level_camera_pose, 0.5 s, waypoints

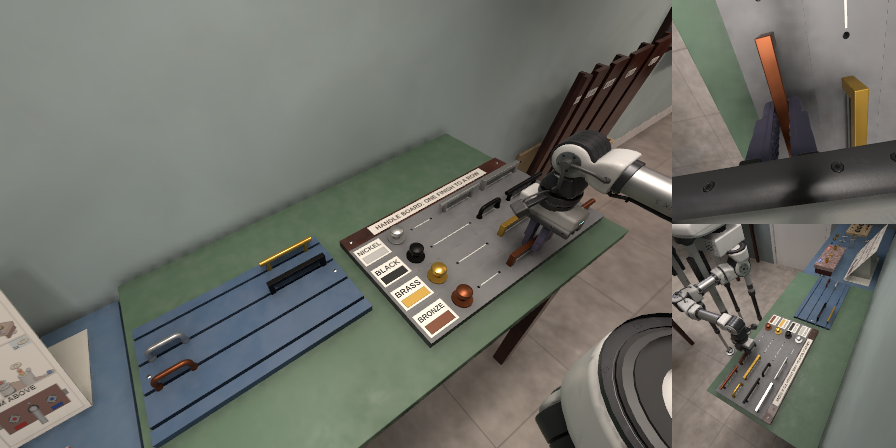R 378 559 460, 0 100 0, -54 0 84, 11. Base. Camera 613, -6 71 70, 100 8 0
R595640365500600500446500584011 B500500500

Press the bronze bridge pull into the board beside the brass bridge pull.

R595643365500600500447500585000
